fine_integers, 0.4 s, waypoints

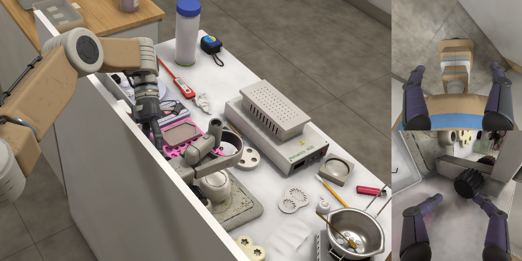R 335 -473 158, -77 -29 -57, -45 -39 81, 60, tips 0 -36 146, 0 40 147. L 282 -20 261, 0 0 -100, 0 -100 0, 126, tips 0 75 146, 0 -74 147. Camera -404 -644 1010, 71 7 -70, 17 -98 7
33517,-47251,15758,20082,-10996,-7859,5980,0,-3646,14551,0,3994,14651,28249,-1968,26123,-31404,6,36,12610,0,7457,14601,0,-7403,14656

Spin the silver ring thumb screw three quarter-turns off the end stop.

33368,-47394,15104,20353,-11127,-7889,4349,0,-3636,14553,0,1329,14376,28285,-2092,26102,-31399,-1,29,12610,0,7457,14601,0,-7403,14656
